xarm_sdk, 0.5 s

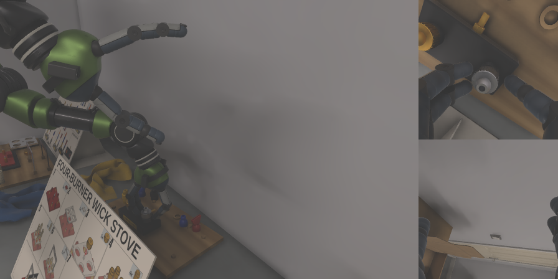R 651 -272 470, 97 -8 -24, 24 -2 97, 126, tips 0 -75 146, 12 74 147, -12 74 147. L 603 35 65, -16 8 -98, 86 -48 -18, 34, tips 0 26 145, 12 -25 146, -12 -25 146. Base. Camera 632 -699 562, 17 91 -37, 98 -19 0
right.set_servo_cartesian([651.1, -272.3, 470.5, 103.8, 0.2, 85.1])
right.set_gripper_position(850)
right.move_thumb(0.0, -74.9, 145.6)
right.move_index(11.5, 73.7, 146.7)
right.move_middle(-11.5, 73.7, 146.7)
left.set_servo_cartesian([602.9, 35.5, 64.7, -169.6, 0.3, 60.7])
left.set_gripper_position(229)
left.move_thumb(0.0, 26.4, 145.2)
left.move_index(11.5, -24.8, 146.2)
left.move_middle(-11.5, -24.7, 146.3)
base.move(0.0, 0.0, 0.0)

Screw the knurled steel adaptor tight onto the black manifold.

right.set_servo_cartesian([650.9, -272.3, 470.6, 103.8, 0.2, 85.1])
right.move_thumb(0.0, -74.8, 145.6)
right.move_index(11.5, 73.6, 146.8)
right.move_middle(-11.5, 73.6, 146.8)
left.set_servo_cartesian([602.9, 36.0, 64.1, -170.0, -0.2, 58.7])
left.set_gripper_position(177)
left.move_thumb(0.0, 22.4, 145.2)
left.move_index(11.5, -20.8, 146.2)
left.move_middle(-11.5, -20.7, 146.3)
base.move(0.2, 0.0, 0.0)
